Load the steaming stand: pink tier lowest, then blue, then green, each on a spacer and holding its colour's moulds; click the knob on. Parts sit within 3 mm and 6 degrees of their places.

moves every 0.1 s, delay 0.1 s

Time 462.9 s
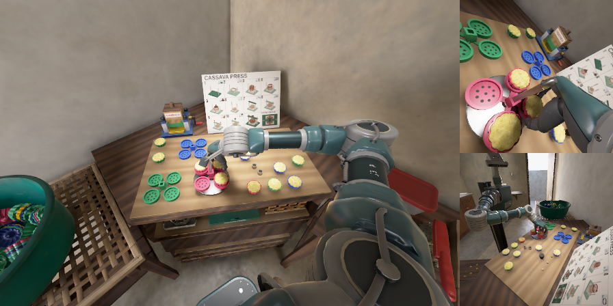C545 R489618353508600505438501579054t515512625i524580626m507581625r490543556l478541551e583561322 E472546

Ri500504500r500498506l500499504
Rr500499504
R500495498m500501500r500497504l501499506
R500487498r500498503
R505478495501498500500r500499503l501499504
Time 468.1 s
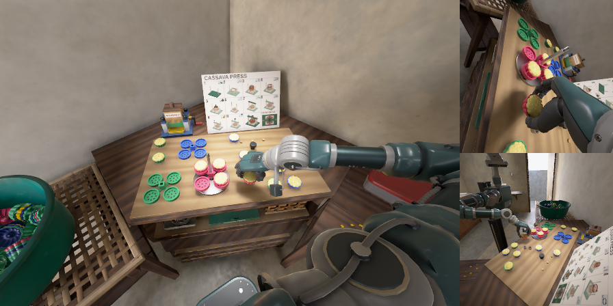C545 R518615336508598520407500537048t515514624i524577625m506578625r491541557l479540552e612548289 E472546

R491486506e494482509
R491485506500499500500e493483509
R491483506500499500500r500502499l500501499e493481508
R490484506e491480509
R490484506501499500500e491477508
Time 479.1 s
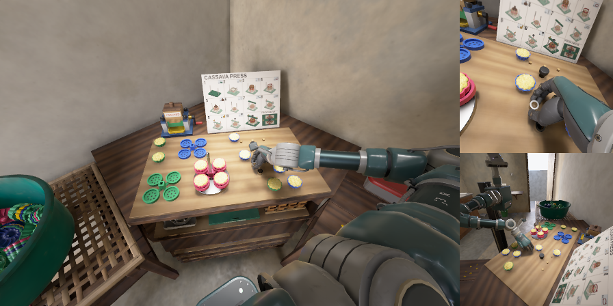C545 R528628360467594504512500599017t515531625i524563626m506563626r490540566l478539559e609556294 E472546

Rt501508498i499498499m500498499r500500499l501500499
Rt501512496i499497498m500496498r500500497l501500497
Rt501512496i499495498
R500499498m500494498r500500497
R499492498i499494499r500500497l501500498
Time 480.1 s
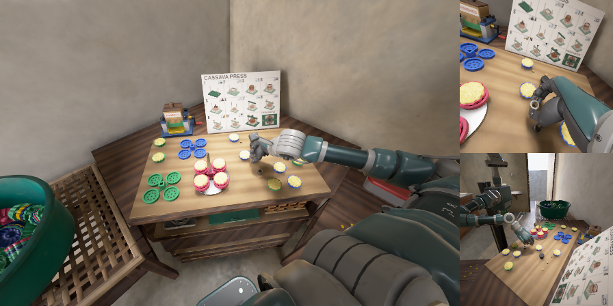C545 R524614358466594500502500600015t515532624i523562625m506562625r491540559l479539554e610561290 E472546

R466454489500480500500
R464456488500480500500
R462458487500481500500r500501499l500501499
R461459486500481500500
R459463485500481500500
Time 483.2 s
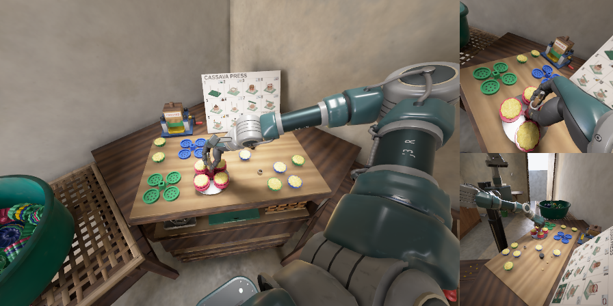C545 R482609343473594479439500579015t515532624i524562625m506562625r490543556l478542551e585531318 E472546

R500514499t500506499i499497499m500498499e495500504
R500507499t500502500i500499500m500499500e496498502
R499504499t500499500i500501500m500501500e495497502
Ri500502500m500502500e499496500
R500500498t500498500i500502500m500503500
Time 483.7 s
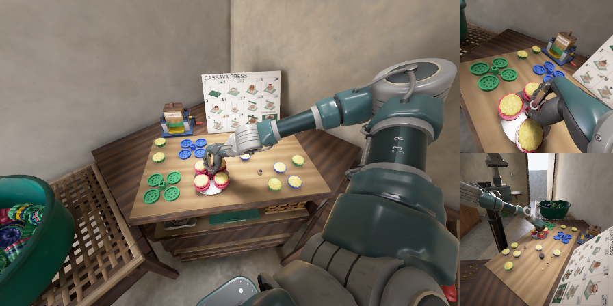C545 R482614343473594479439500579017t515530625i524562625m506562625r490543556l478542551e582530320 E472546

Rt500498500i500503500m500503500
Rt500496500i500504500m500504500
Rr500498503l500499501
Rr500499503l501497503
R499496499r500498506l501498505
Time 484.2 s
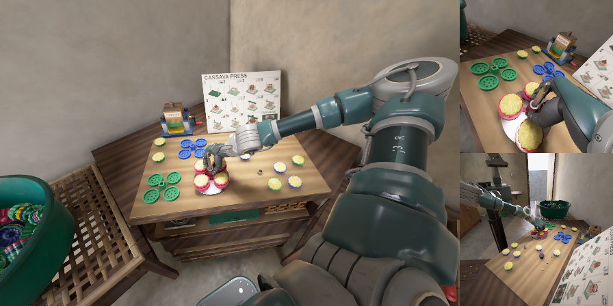C545 R482614343473594479439500579026t515526625i524567625m506567625r490542558l478541552e582530320 E472546

R499488499l500500504
R505482502t500499500i500502500m500502500l500500503
R514479508r500500502e512486486
R525475516500502500500t500499500r500500502l500500502e521488479
R533469522500506500500r500500502l500500502e529496473
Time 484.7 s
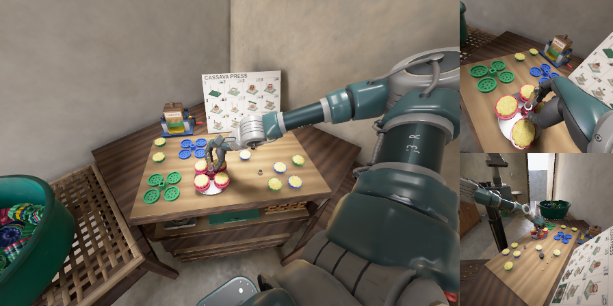C545 R486607346473594479439500579029t515525625i524569625m506569625r490541563l479539557e584526317 E472546

R536463522500510500500r500500502e534506470
R535458520499511500500e534514471
R529454516499511500500r500499501l501500501e527515476
R523453513500510500500
R516459509500508500500
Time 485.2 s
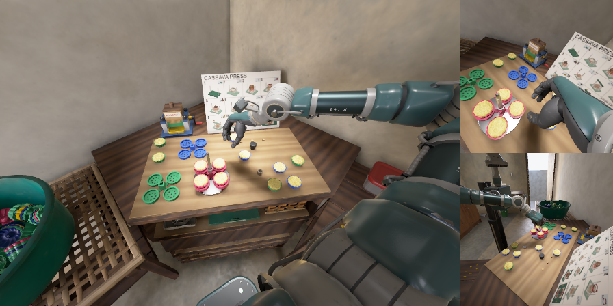C545 R502587357469594483453500588029t515525625i524569625m506569625r490540566l479539559e599528303 E472546

R509470505500506500500
R504483502
hold
R500498499
hold
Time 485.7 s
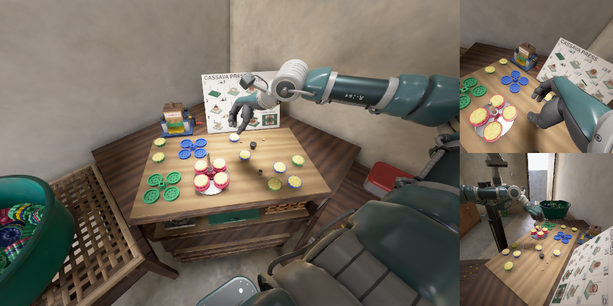C545 R506577359468593485459500591029t515525625i524569625m506569625r490540566l479539560e602529300 E472546

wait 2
R501500499500501500500
R503500501500502500500
R506500503499503501500
R509500504499504502500e506508495
R511501506499506502500
R513501507499507503500
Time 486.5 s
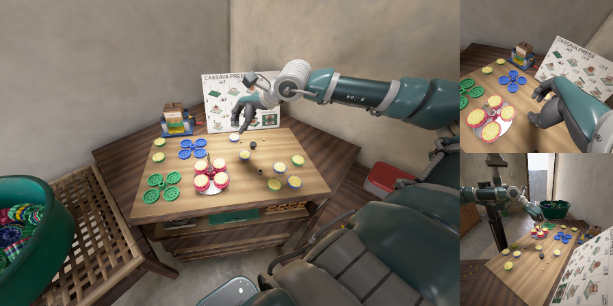C545 R508577360466593485463501593029t515525625i524569625m506569625r490540566l479539560e603531299 E472546

R514502508499507503500e508519495
R514504508498508504500e508518494
R513505509497508504500
R511507509496509505500
R510509509496508505500e505529499
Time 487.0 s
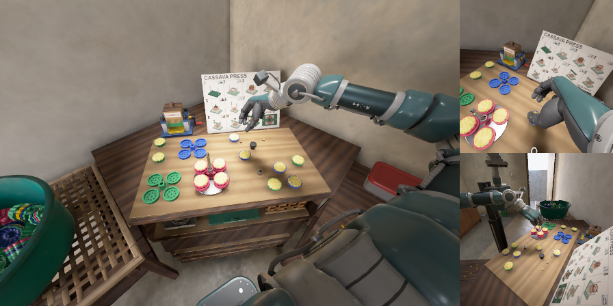C545 R515579365458590487475502597029t515525625i524569625m506569625r490540566l479539560e607538296 E472546

R506510509496508505500e503529501
R501511508496507505500e499527505
R496512508495507505500
R491512508495505505500e494529511
R485512508495504504500e491519513
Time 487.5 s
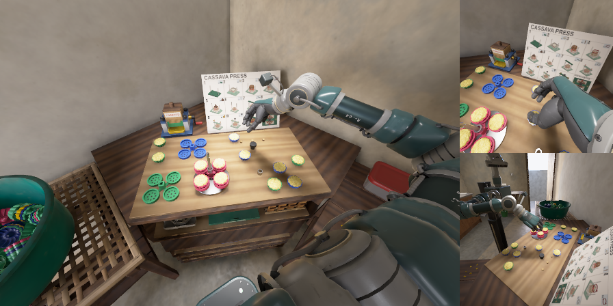C545 R517584370449585487488508599029t515525625i524569625m506569625r490540566l479539560e607554298 E472546

R480510507496503504500e488512515
R474510505496502503500e485518518
R471507505497501502500e482516520
R467503505498500501500e480512522
R464501503498499500500e477507524
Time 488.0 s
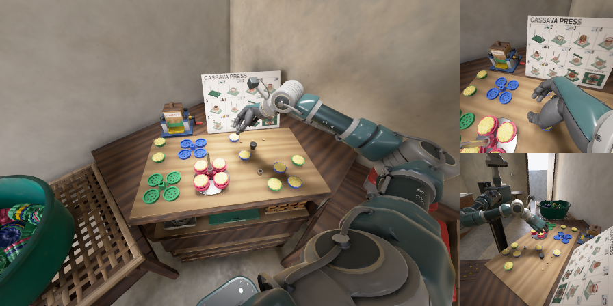C546 R506589374443580483491515598029t515525625i524569625m506569625r490540566l479539560e600564306 E472546

R463499502499499498500e476503524
R463496502500499497500e474500524
R463495501501499496500e473494524
R464492501503499496500e474491522
R467490500504499495500e475488520
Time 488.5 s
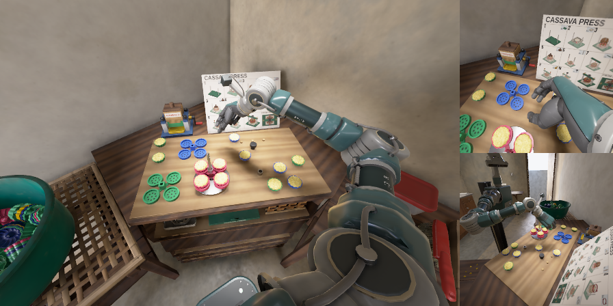C546 R488589376446582480490517598029t515525625i524569625m506569625r490540566l479539560e587565319 E472546

R470488500504499494500e476485518
R473487501505499494500e477482516
R476487501505499494500e480482513
R480487501506500494500e481482511
R483487500506501495500e484482509
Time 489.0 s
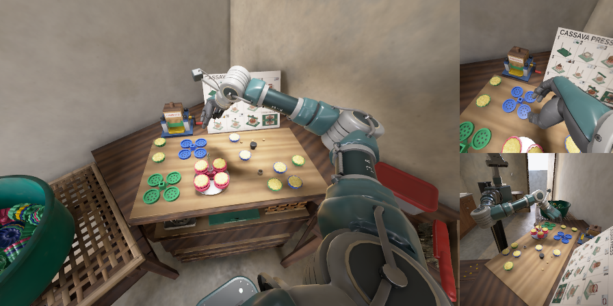C546 R474584377454588485489511599029t515525625i524569625m506569625r490540566l479539560e575557328 E472546

R486488500506501495500
R489489501505501496500e487485505
R491490501504501497500e489484504
R493492501503500497500e494487502
R495494499502500498500
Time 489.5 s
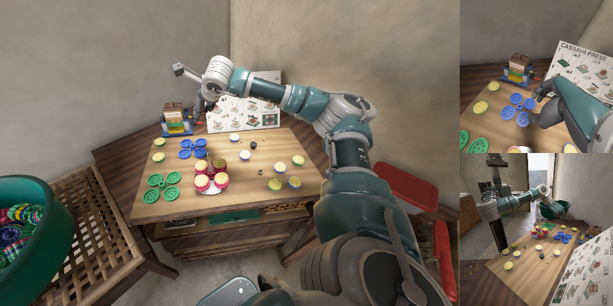C546 R468578378461592494491503600029t515525625i524569625m506569625r490540566l479539560e568548331 E472546

hold
hold
hold
R496496502
R491493506
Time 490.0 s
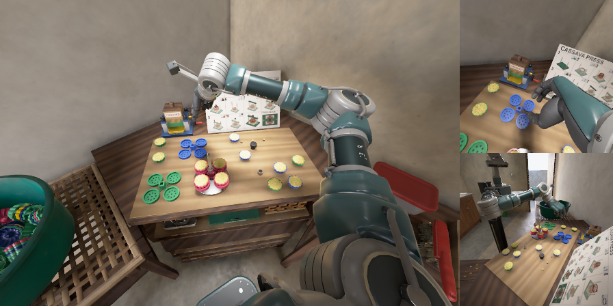C546 R467577379463593496491501600029t515525625i524569625m506569625r490540566l479539560e566547332 E472546

R484498511501500500500
R479509514
R477527515
R478540514
R484550510
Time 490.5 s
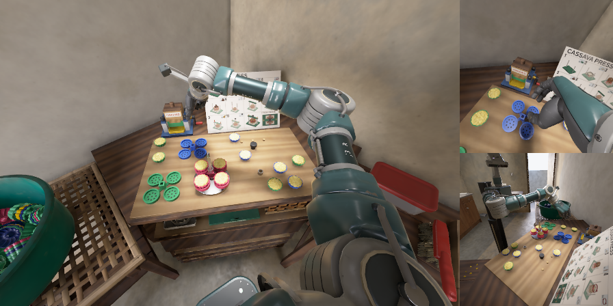C546 R458582386463593496491501600029t515525625i524569625m506569625r490540566l479539560e558548335 E472546

R491553506501500500500
R496555502
R499552500501500500500
R500542499
R500531498
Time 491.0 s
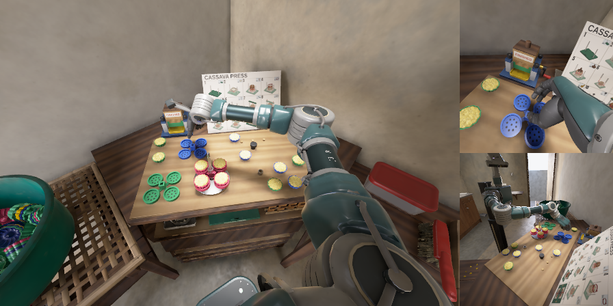C546 R455609388464593496491500600029t515525625i524569625m506569625r490540566l479539560e553559335 E472546

R499519498
R500511499
R500504499
hold
hold
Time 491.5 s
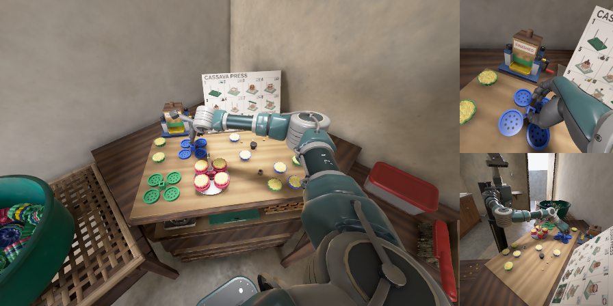C546 R455616388463593497491500600029t515525625i524569625m506569625r490540566l479539560e553564335 E472546

R500507498
R501515498e498504500
R501521498
R500520499t500501500
R500516498i500498500m500499500
R499509498
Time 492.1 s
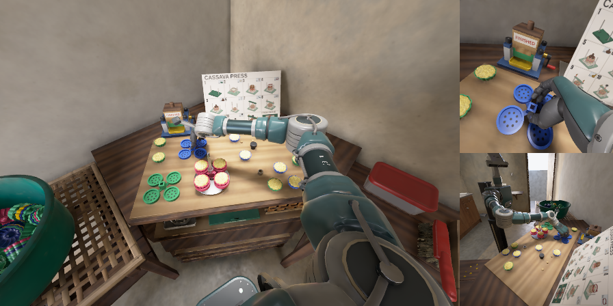C546 R455624388463593497491500600029t515525625i524569625m506569625r490540566l479539560e553566335 E472546

R500504499i500499500
hold
Rm500500501
Rt500503500i500497500m500499501
Rt500505500i500495500m500496501
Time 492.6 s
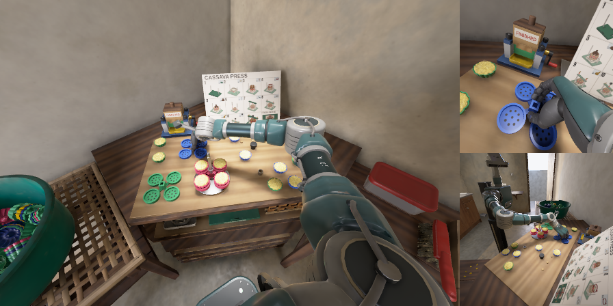C546 R455626388463593497491500600027t515526625i524568625m506567625r490540566l479539560e552567335 E472546

Rt500506500i500495500m500495500
Rt500505500i500495500m500495500
Rt500500499i500494500m500495500
Rt500505498i500498499m500498499
Rt501512497i499496498m500496498r500501498l500500498
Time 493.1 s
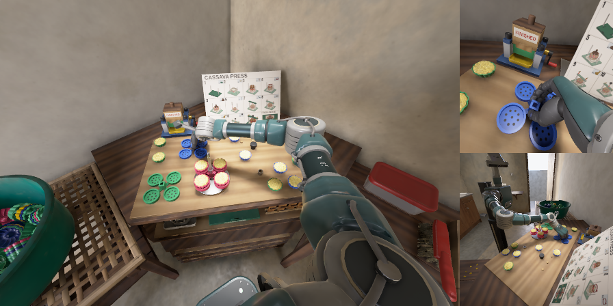C546 R455626388463593497491500600018t515528625i524562626m506562626r490540566l479539560e552567335 E472546

Rt502520494i499494497m500494496r500500497
R500497498l500500497
R501490497i499492498m499492497r500500497
R502480494r500500497l501500498
R508466487r500500497l501501498
